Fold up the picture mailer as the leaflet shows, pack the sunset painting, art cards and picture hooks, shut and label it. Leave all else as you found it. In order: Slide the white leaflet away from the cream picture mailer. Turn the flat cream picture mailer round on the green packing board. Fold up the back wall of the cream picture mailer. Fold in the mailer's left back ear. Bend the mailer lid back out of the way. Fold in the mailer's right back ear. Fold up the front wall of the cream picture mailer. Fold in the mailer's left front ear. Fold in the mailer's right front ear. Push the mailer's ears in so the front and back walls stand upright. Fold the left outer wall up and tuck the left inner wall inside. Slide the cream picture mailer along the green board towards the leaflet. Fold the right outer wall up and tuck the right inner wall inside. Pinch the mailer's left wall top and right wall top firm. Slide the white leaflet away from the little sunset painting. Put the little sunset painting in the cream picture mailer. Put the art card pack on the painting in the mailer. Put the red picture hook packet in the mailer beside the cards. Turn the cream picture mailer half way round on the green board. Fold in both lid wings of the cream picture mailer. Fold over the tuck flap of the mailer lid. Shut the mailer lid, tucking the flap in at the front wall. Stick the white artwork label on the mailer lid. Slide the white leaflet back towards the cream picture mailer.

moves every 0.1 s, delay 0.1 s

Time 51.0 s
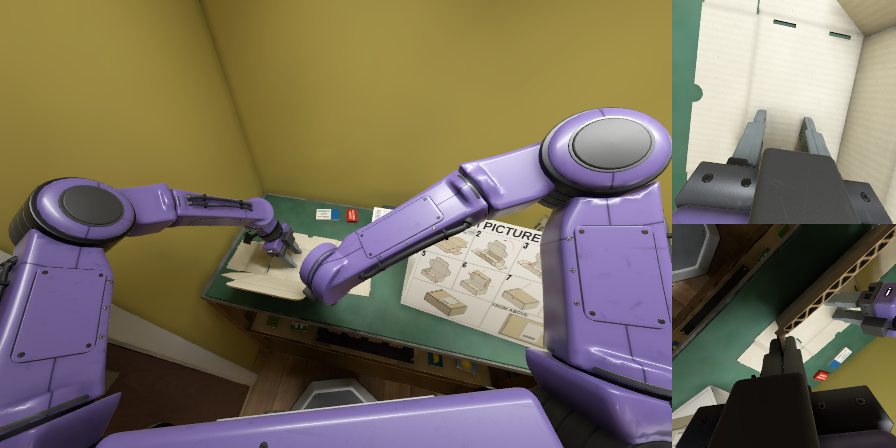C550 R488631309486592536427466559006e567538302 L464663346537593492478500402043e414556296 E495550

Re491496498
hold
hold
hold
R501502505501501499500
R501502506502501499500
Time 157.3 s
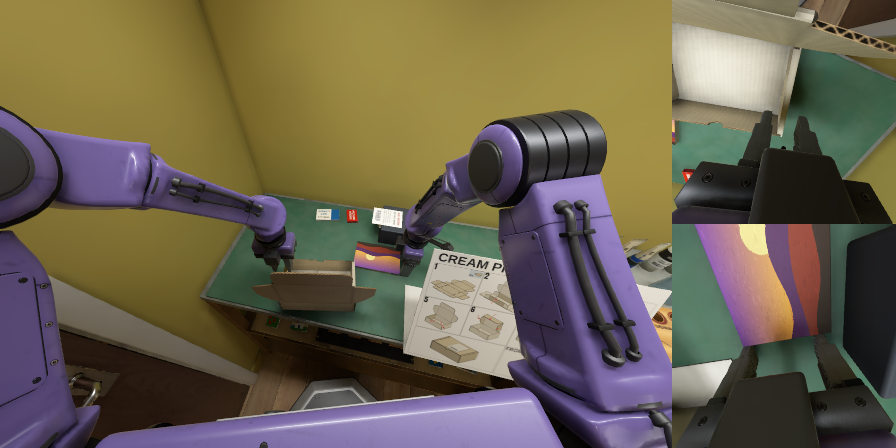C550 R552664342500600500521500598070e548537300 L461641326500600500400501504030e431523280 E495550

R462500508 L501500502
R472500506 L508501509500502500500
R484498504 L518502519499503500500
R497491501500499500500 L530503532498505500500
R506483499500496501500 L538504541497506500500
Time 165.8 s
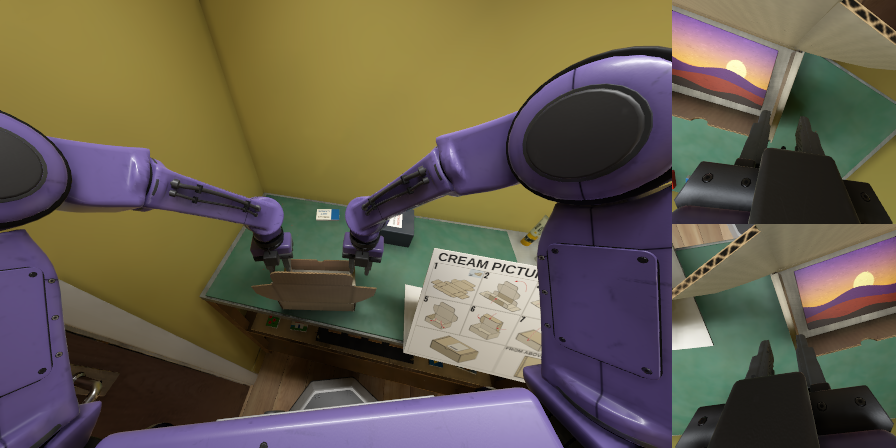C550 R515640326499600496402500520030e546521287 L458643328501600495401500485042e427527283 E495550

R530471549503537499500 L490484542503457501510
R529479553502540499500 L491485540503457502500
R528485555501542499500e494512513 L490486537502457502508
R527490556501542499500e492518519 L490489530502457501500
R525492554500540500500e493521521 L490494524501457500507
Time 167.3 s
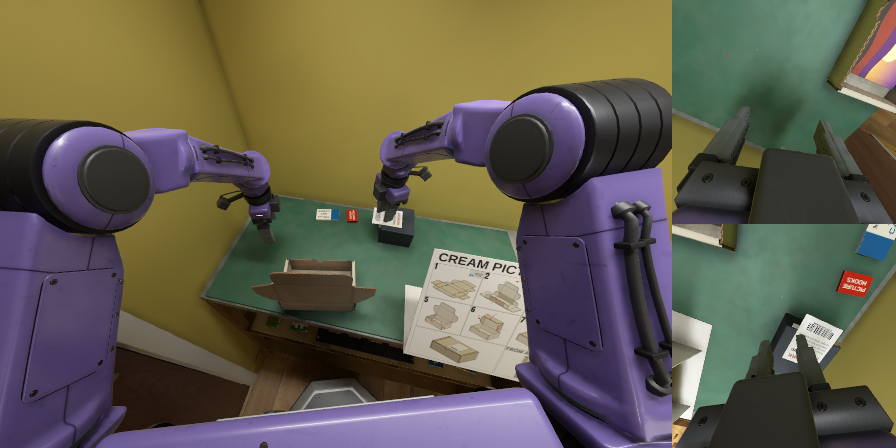C550 R535627363500600501461499592030e547527293 L448635355501600500513500401081e441531287 E495550

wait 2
B500500497
B500500486
B500500469
R502500500 L502500500 B500500452
R504500500 L504500500 B500500439
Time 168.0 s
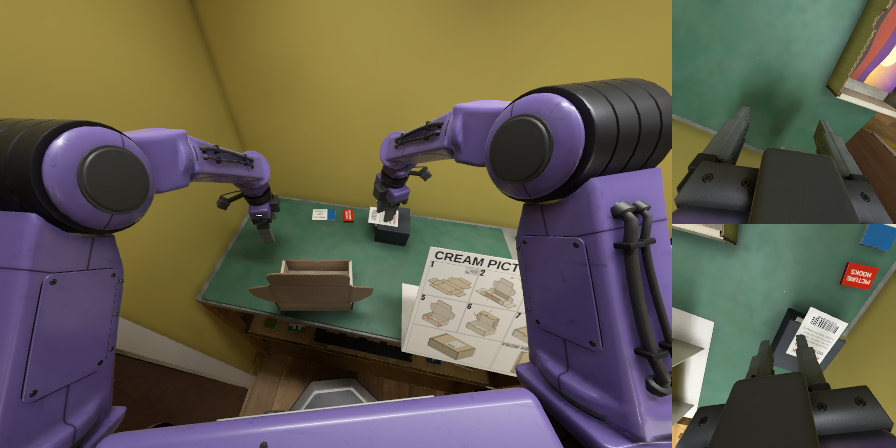C550 R535627363500600501461499592030e548527293 L449635355501600500513500401081e442531287 E495550

B500500430
R503500499 L503499500 B500500426
L501499500 B500500427
B499500432
R499499499 B499500441
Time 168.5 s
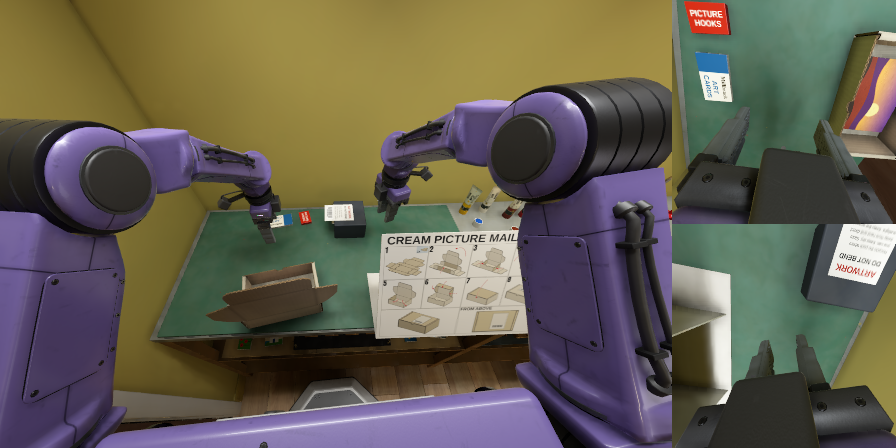C550 R535628362500600500461499592030e548527293 L449635355501600500513500401081e441531287 E495550

B500500452
R498499500 L498500499 B500500467
B500500484
R496500501 L496500499
hold
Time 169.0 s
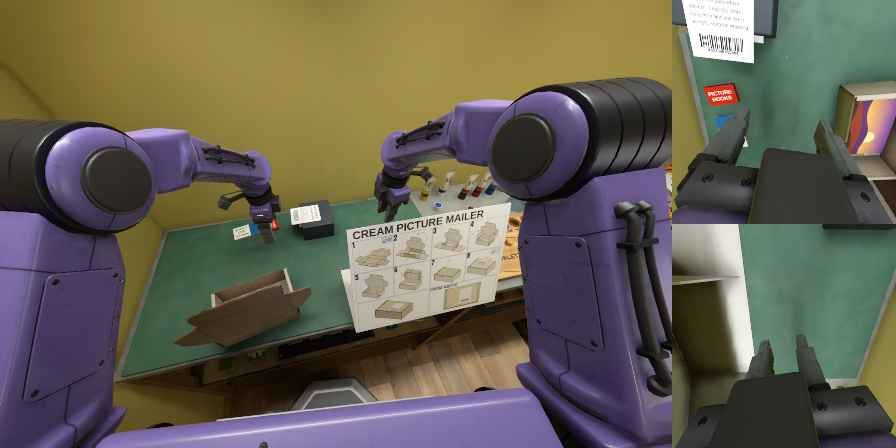C550 R535627362499600501461499592030e547527293 L448635355500600500513500401081e440531287 E495550

hold
hold
hold
L493503505500498500500
L484506510500496499500
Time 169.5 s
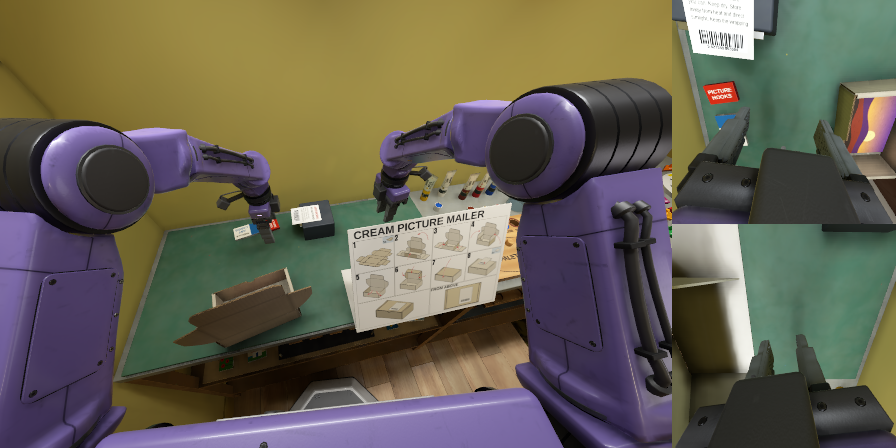C550 R535627363500600501461499592030e547527293 L448635355501600500513500401081e441531287 E495550

L470512519501493497500
L461516525501491496500
L455519530501489496500
L453519531501488496500
L452520531502488497500
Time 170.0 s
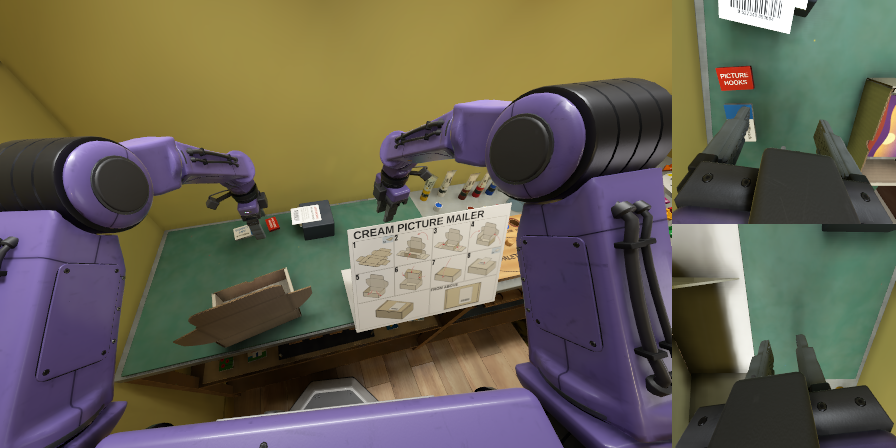C550 R535627363500600501461499592030e548527293 L436640363504600501523500403081e433539292 E495550

L454520529502489497500
L461522525502491497500
L470522519501493498500
L482518512501495499500
L492512506
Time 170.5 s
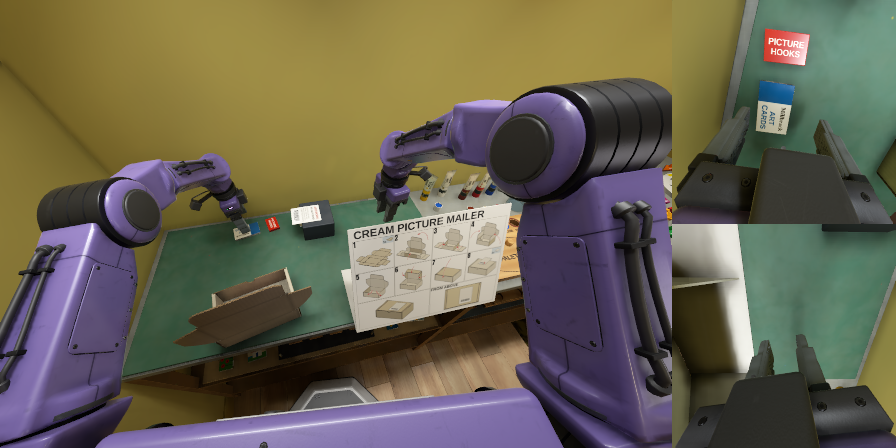C550 R535627363500600501461499592030e548527293 L418649374509600503538500407081e423557298 E495550

hold
hold
hold
hold
hold
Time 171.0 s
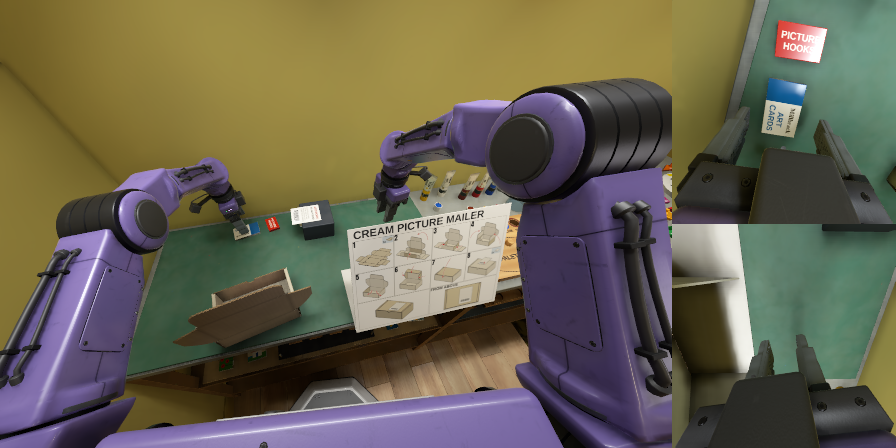C550 R535627363500600501461499592030e547527293 L416652376509599504540500408081e422562299 E495550

L500518500
L499533500
L499538499
L499528500
L500515500
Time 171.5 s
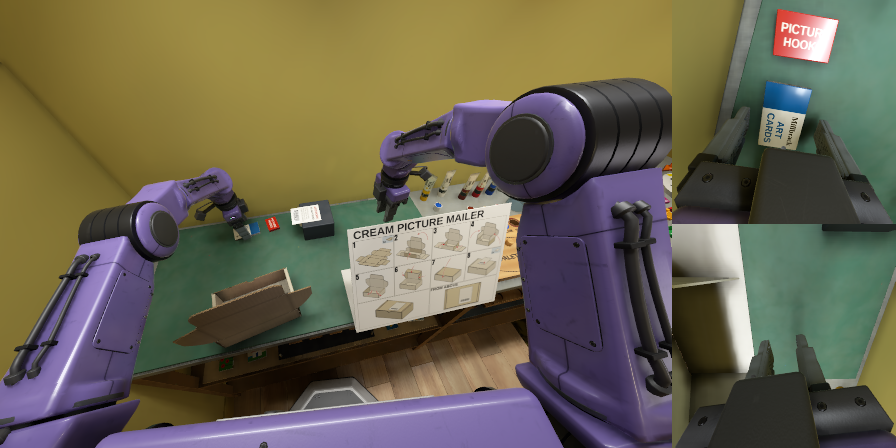C550 R535627363500600501461499592030e547527293 L415662376509600504540500408081e422568299 E495550

hold
hold
hold
L500500500500500499470
hold
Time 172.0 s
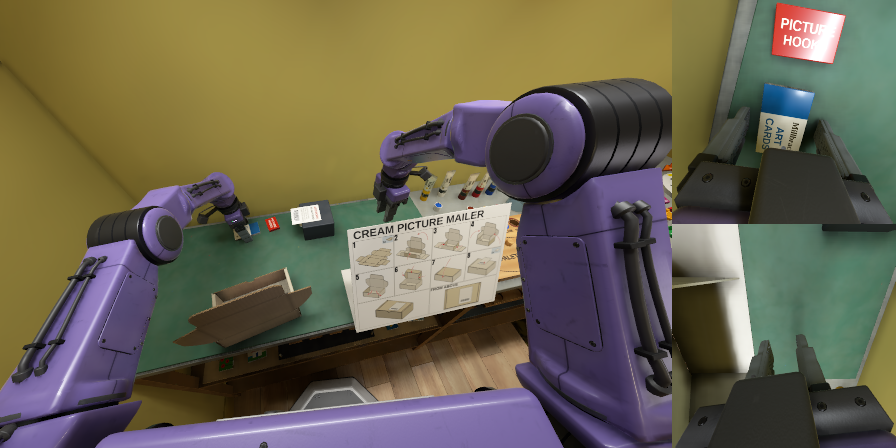C550 R535627363500600501461499592030e547527293 L415664376509600504540500408081e422571300 E495550

hold
L500500500500500500495
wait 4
L500499500
L500494500
L500486500
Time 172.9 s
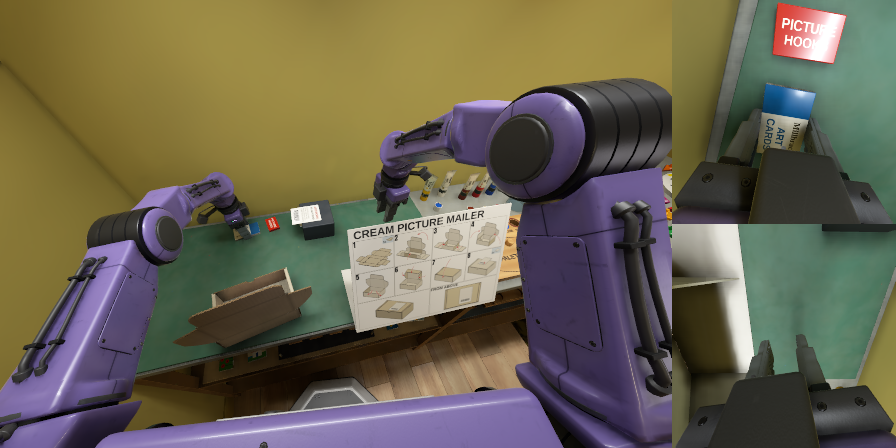C550 R535627363500600501461499592030e548527293 L415664376510599504540500408054e422572300 E495550

L500471500
L500462499
L500468499
L500483499
hold
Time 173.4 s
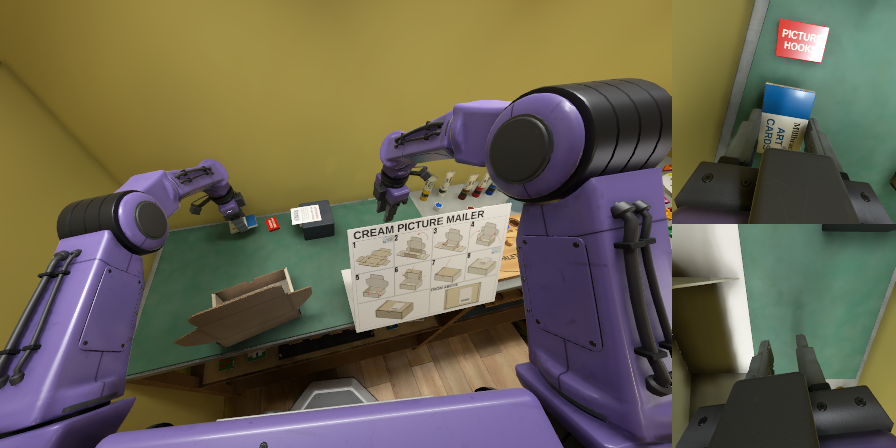C550 R535627363500600501461499592030e547527293 L415653376510599504540500408054e421562299 E495550

L500499501
hold
hold
hold
hold
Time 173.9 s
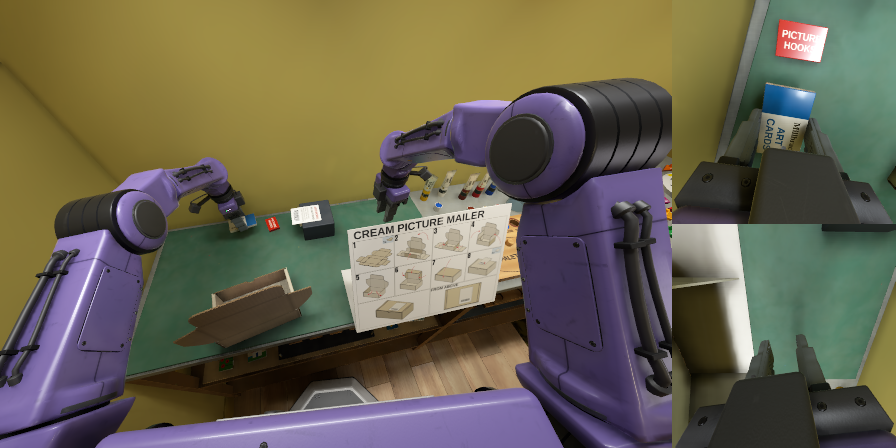C550 R535627363500600501461499592030e548527293 L415652376510599504540500408054e421562298 E495550

L501499500
hold
hold
hold
L501490498
L503481494
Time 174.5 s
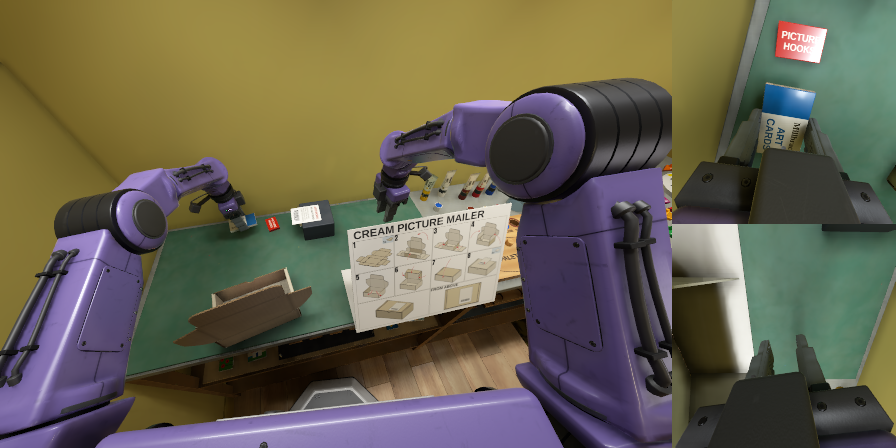C550 R535627363500600501461499592030e548527293 L416652376510599504540500408054e421562298 E495550

L510476482
L518478467
L526484453e513442479
L530488445499501500500
L533492441499501500500
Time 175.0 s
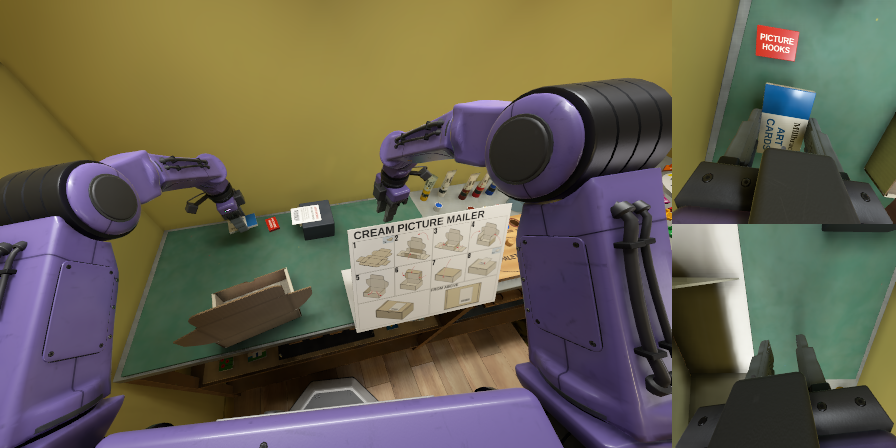C550 R535627363500600500461500592030e548527293 L421644367510599505540501408054e423545293 E495550

L533494441
L533495440
L533495440499501500500
L533496440
L532497440
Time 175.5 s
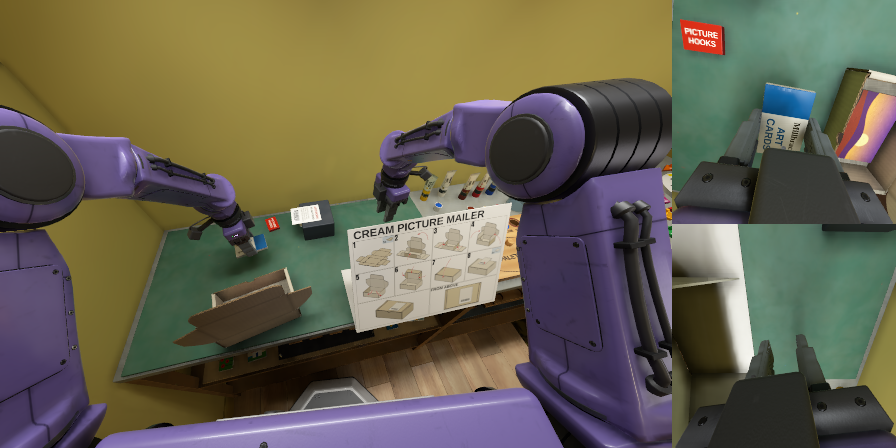C550 R535627363500600500461500592030e548527293 L435641342510599505539501408054e430525281 E495550

L530500439
L527503441
L522512449
L516521461
L510533475
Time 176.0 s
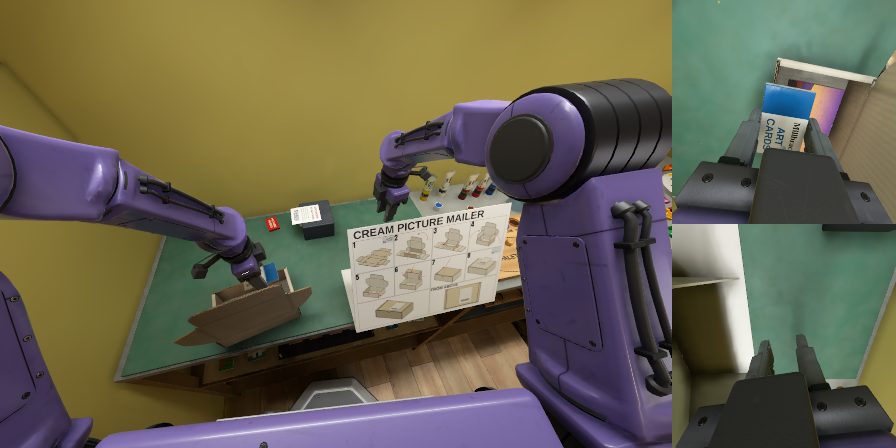C550 R535627363500600500461499592030e547527293 L448642317509599505539501408054e436515271 E495550

L506540487
L502535495
L501524498
L500514499
L500510499
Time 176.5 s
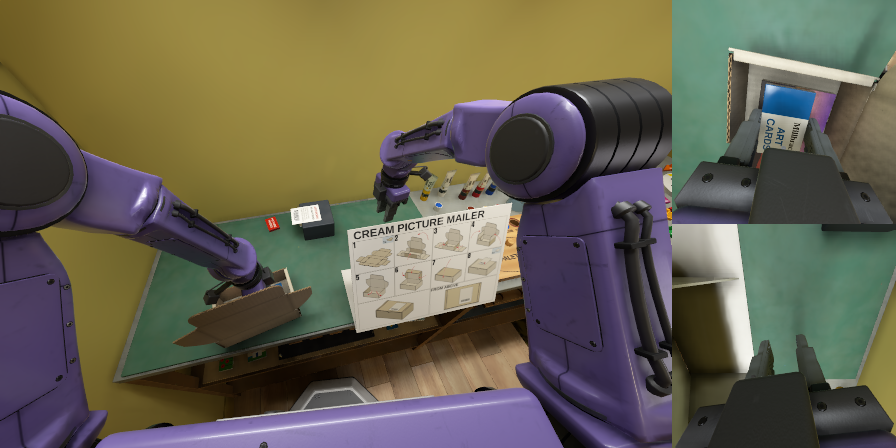C550 R535627362500600500461499592030e548527292 L450656310510599504539500408054e437522279 E495550

L500510499
L500509500
L500507500
L500503500500500500512
hold
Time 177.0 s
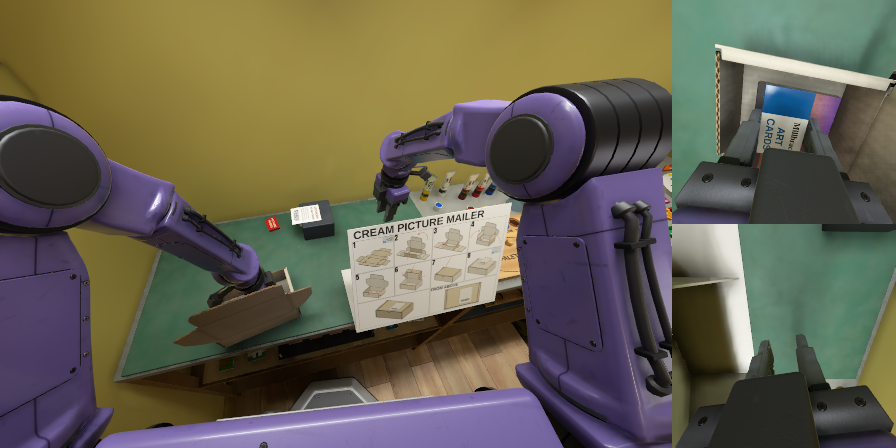C550 R535627363500600501461499592030e548527293 L450660310510599504539500408054e437526282 E495550

hold
L500500500
L500498500
L500488500
L500478500
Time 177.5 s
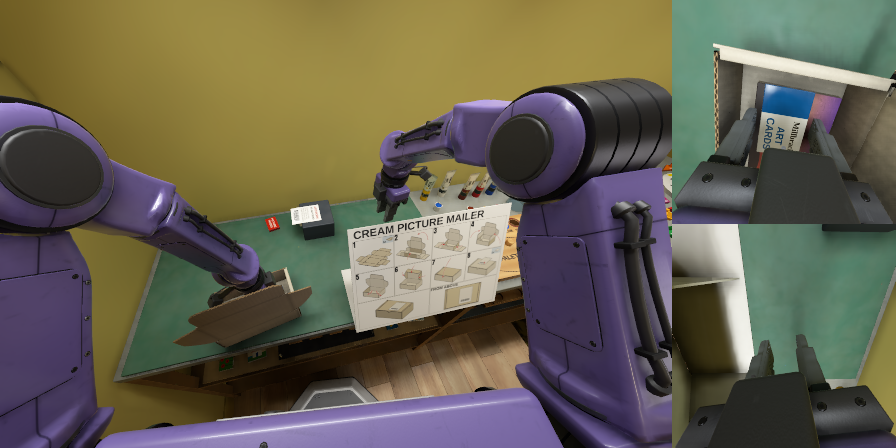C550 R535627363500600501461499592030e547527293 L450660310510599504538500408066e437526282 E495550

L500479500
hold
hold
hold
hold
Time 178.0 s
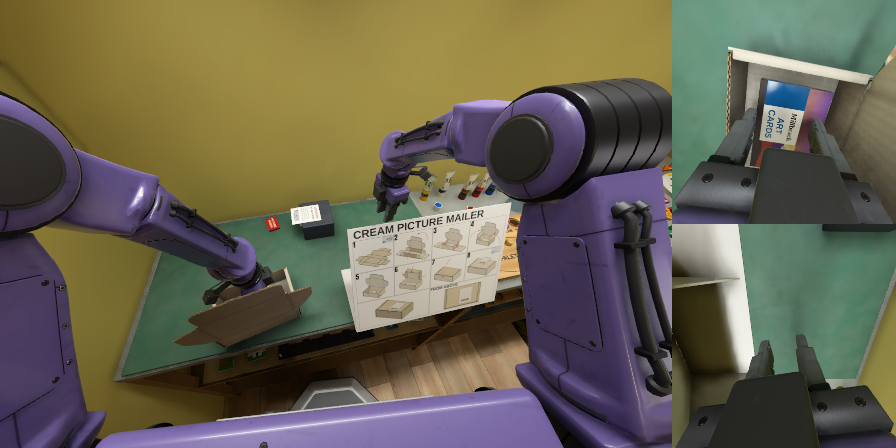C550 R535627363500600501461499592030e547527293 L450654310510599504538500408066e437521278 E495550

hold
hold
L500489499
L500478501500499500500e505485482
L498466507501495500500
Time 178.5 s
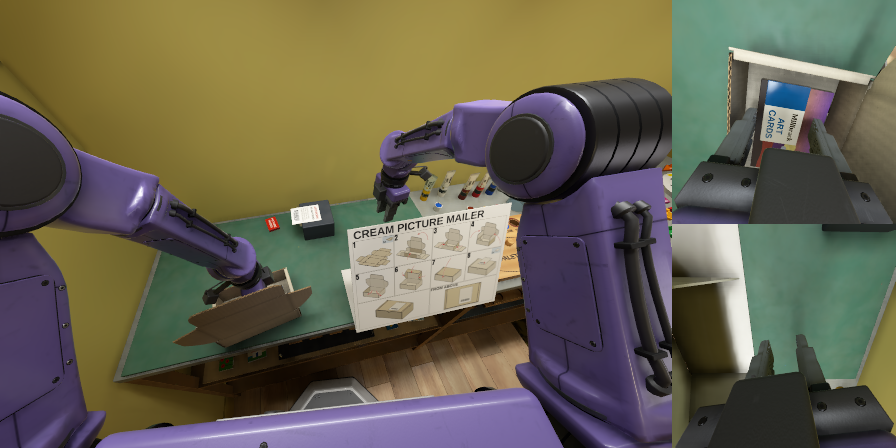C550 R535627363500600501461499592030e547527293 L450653310510599504538500408066e437521277 E495550

L495462513502488500500
L489469526503477499500
L485480538504468498500
L483492549504462498500
L485498555505460498500
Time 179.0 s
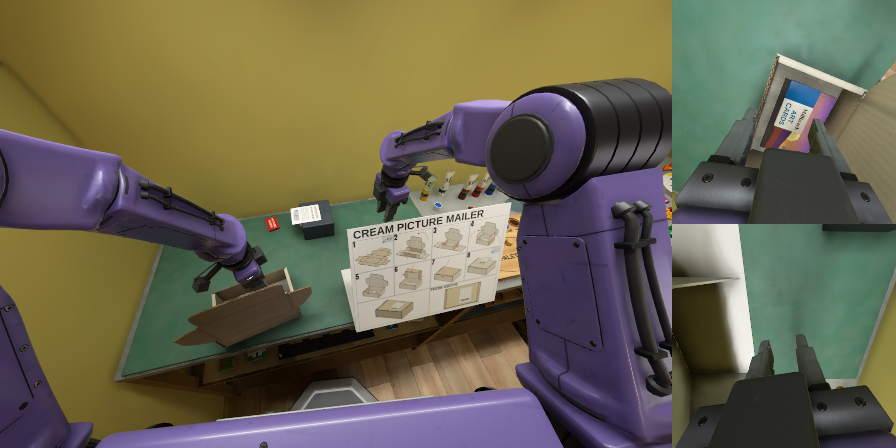C550 R535627363500600501461499592030e547527293 L447640318509599509559502419066e439514269 E495550

L488503560505461498500
L491506563505462498500
L493509565505463498500
L494510567505463499500e520536531
L494511567505463499500e513538531
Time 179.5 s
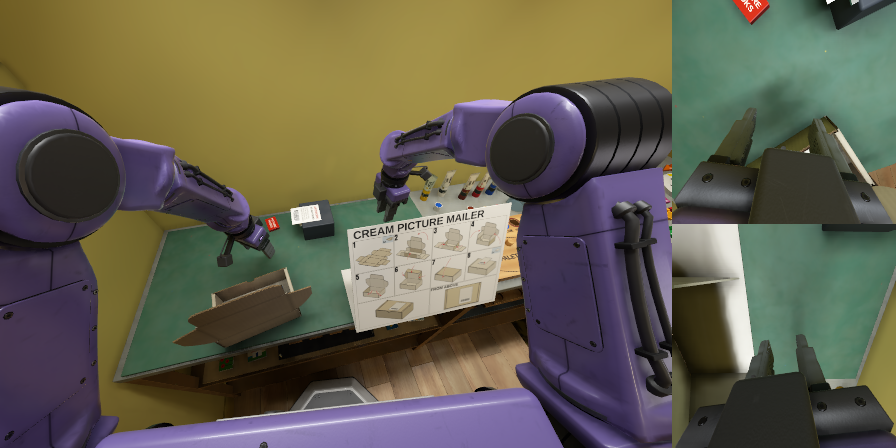C550 R535627363500600501461499592030e547527293 L442641343504598519594503465066e447523279 E495550

L493511567506463499500e507541530
L493511566506463499500e503545530
L494511564506464499500e499549528
L495514556505468499500e494550526
L495517545504474499500e492549522
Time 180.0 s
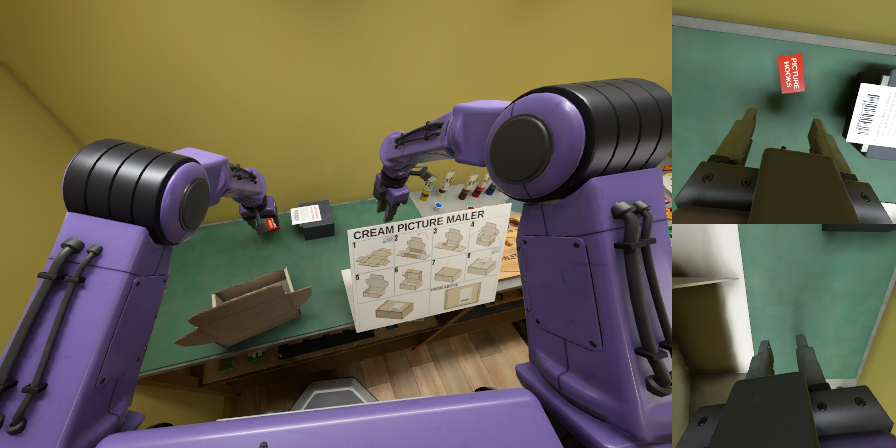C550 R535627363500600501461499592030e547527293 L439646372493597525598502520066e451542292 E495550

L496516529503484499500e493536514
L498512514502492500500e496521507
L499507504e498508502
Le500502500
L500501500
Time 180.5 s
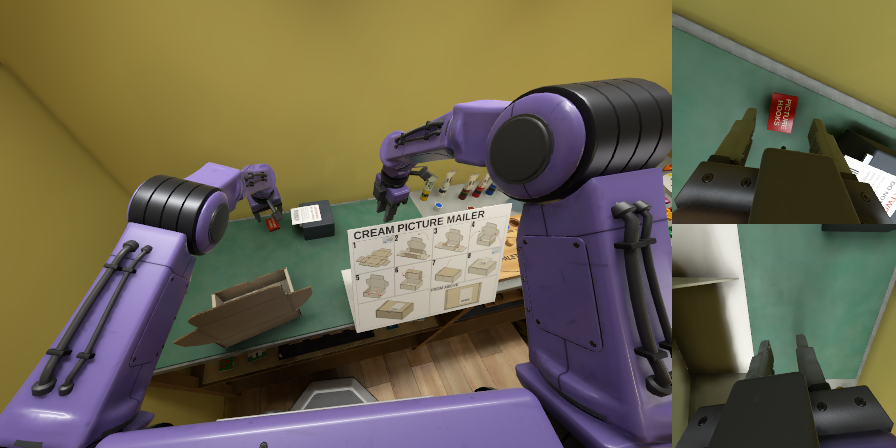C550 R535627363500600501461499592030e548527293 L438651384487596526590500544066e448556297 E495550

hold
hold
L500517501
L501533502
L501538502
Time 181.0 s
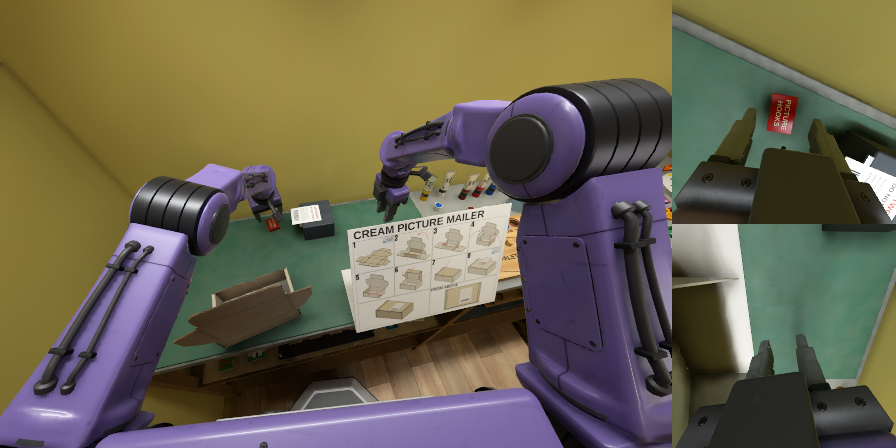C550 R535627363500600501461499592030e548527293 L438652384487596526590500544066e448557298 E495550

L500528502
L500515501
hold
hold
hold
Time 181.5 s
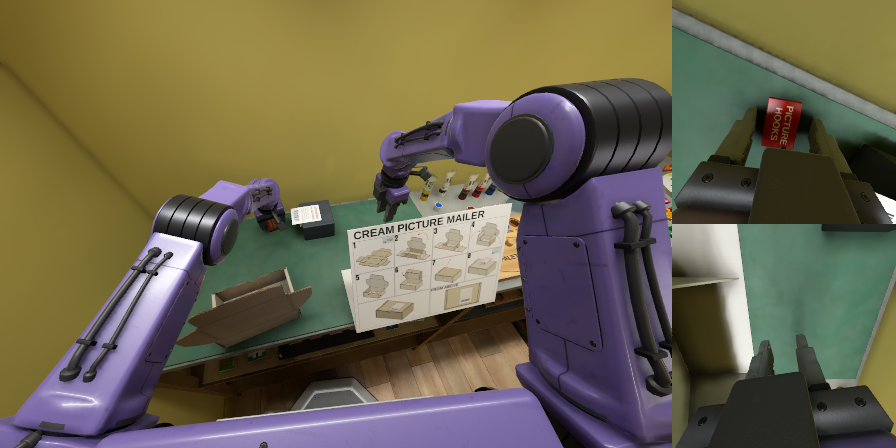C550 R535627363500600501461499592030e548527293 L438664385487596526590500544066e447566300 E495550

L500500500500500500470
hold
hold
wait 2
L500500500500500500496
L500499500
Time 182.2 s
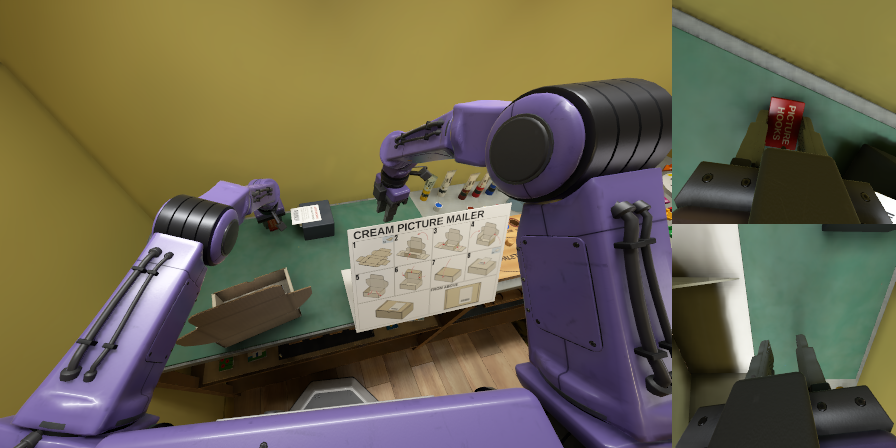C550 R535627363500600501461499592030e547527293 L438664385487596526590500544039e447566300 E495550

L500493500
L500486500
L500471500
L500462499
L500468499
L500483499
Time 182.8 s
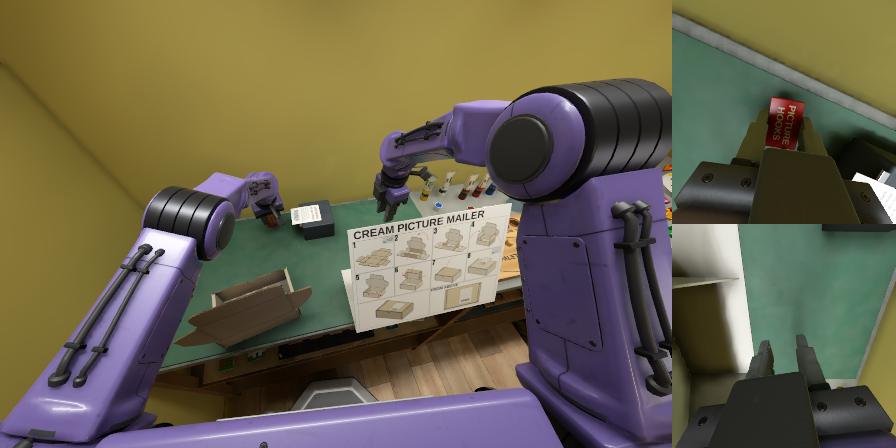C550 R535627363500600500461499592030e548527293 L438656385487596526590500544039e448560299 E495550

hold
hold
hold
hold
hold
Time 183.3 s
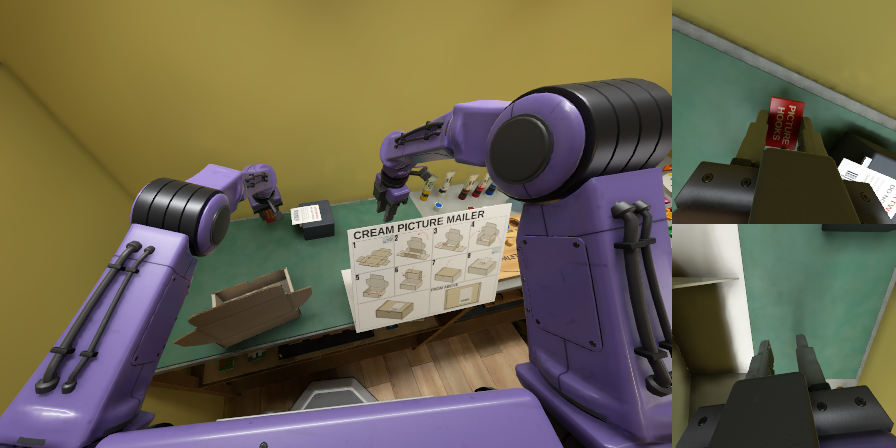C550 R535627363500600500461499592030e548527293 L438652385487596526590500544039e448557298 E495550

hold
hold
hold
L499490498500501500500
L498481495500504500500
L496476485500511500500
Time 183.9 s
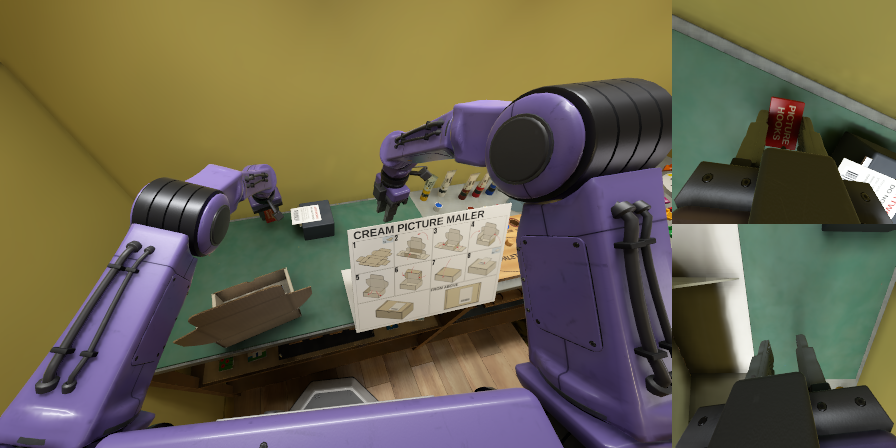C550 R535627363500600501461499592030e548527293 L438651385487596526590501544039e448556298 E495550

L493480473500520500500
L491486463500527500500
L489491457500532500500
L490495454499534500500
L490497453499535500500
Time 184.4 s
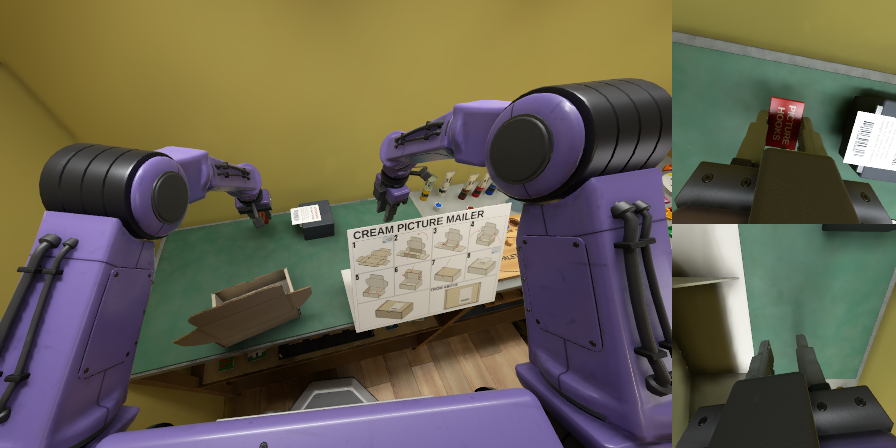C550 R535627363500600500461499592030e547527293 L435643374495595529599501516039e441539292 E495550

L490497453499535499500
L490497453499535499500
L489497453499535500500
L489497453499534500500
L489497453499534500500
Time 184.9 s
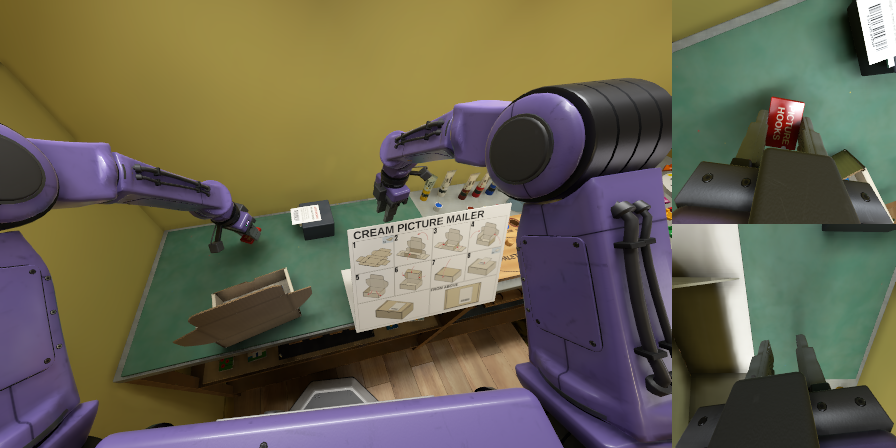C550 R535627363500600500461499592030e548527293 L430642353510596528593500464039e420528281 E495550

L489497452499535500500
L488497452500535500500
L488497451500534500500
L490498450500532500500
L495499448499528500500
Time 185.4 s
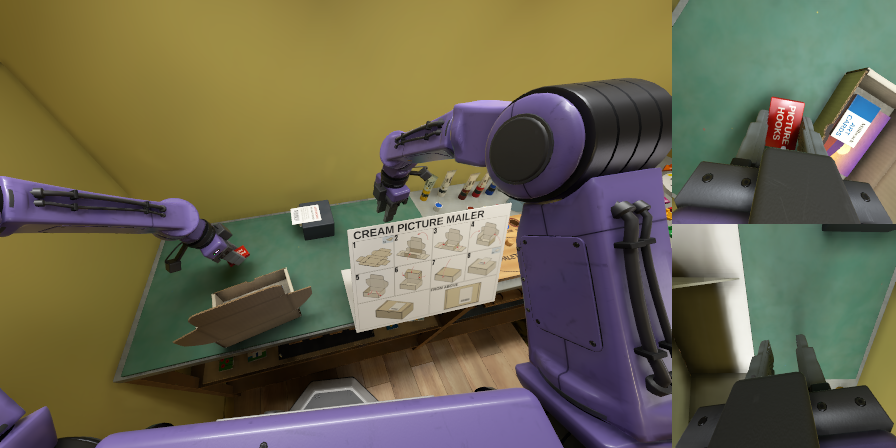C550 R535627363500600500461499592030e548527293 L426640333523595519563501422039e399526267 E495550

L504501445499520500500
L513504443499511500500
L516511447499505501500
L515520457
L510533472
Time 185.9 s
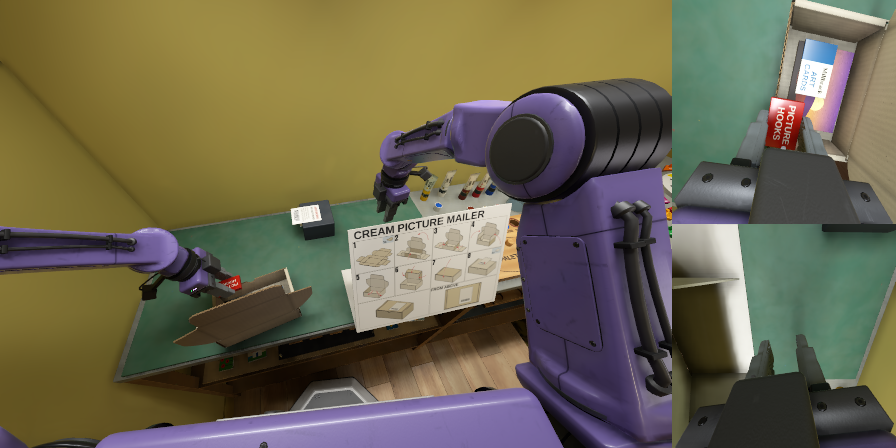C550 R535627363500600500461499592030e548527293 L428641310527595512539501408039e393523255 E495550

L506541484
L502536494
L501525498
L500515499
L500511499
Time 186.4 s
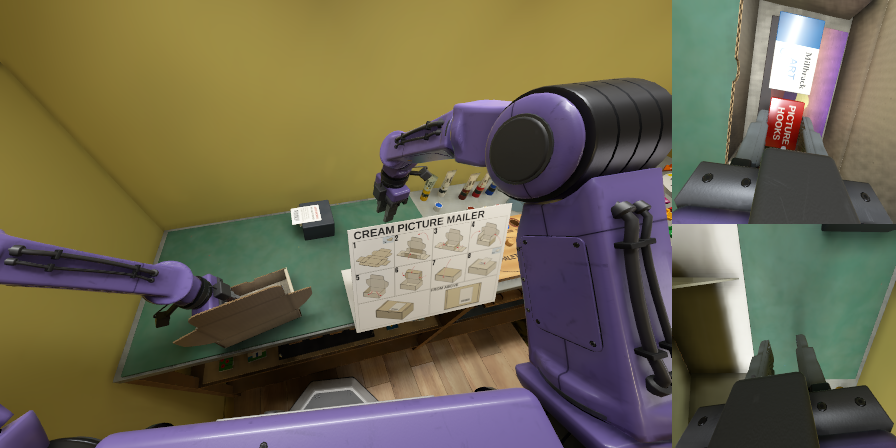C550 R535627362500600500461499592030e548527292 L431655302527596511538500408039e396527265 E495550

L500510499
L500509500
L500507501
L500503500500500500512
hold
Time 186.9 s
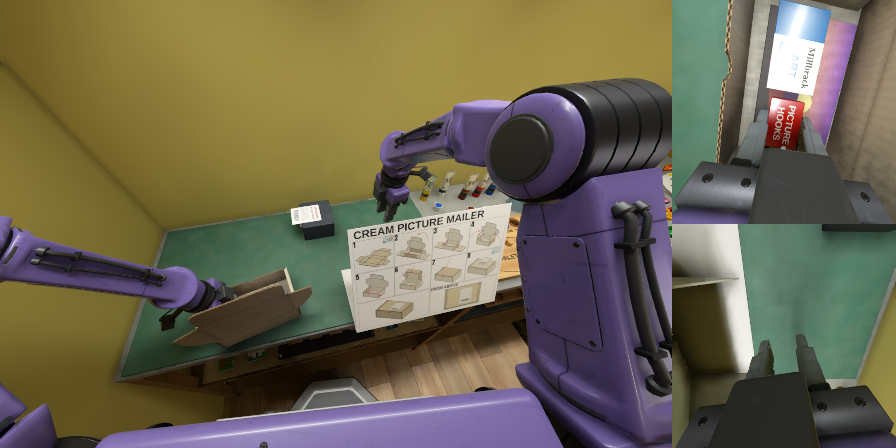C550 R535627363500600501461499592030e548527293 L431660302527596511538500408039e396530269 E495550

hold
L500500500
L500498501
L500488501
L500478500
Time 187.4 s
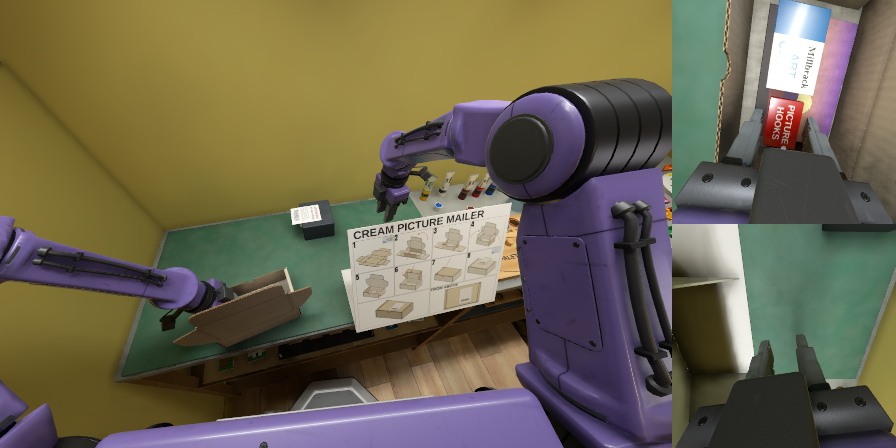C550 R535627363500600501461499592030e547527293 L431660302527596511538500408051e396530269 E495550

L500480499
hold
L500497499
hold
hold
